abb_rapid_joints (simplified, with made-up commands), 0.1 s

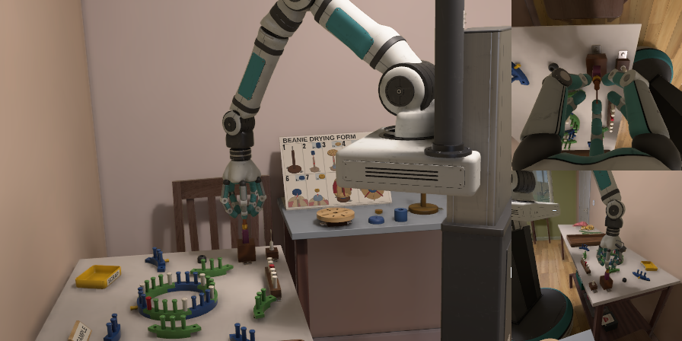R joints 10 43 108 0 30 -166, 555 -82 828, -1 0 -100, -92 40 1, 38, tips 0 -27 147, 26 -8 147, 15 22 147, -16 22 147, -26 -9 147. Torso joints 714. Base. Camera -321 1466 1339, 46 -86 -22, -88 -46 -5
MoveAbsJ [9.6,42.9,107.7,0.3,29.7,-166.3], v10, fine, tool0;
g_MoveTo 37.8;
Set_thumb [0.0,-27.0,146.5];
Set_index [25.6,-8.0,146.7];
Set_middle [15.5,22.2,146.6];
Set_ring [-15.5,21.7,146.6];
Set_little [-25.9,-8.7,146.8];
Set_torso [714.4];
Set_base [0.0,0.0,0.0];

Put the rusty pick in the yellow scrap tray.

MoveAbsJ [9.6,44.6,107.3,0.1,28.3,-166.2], v100, fine, tool0;
g_MoveTo 34.9;
Set_thumb [0.0,-25.0,146.5];
Set_index [23.6,-8.1,146.7];
Set_middle [14.5,20.2,146.6];
Set_ring [-14.6,19.6,146.6];
Set_little [-23.9,-7.7,146.8];
Set_base [-0.1,0.1,0.0];
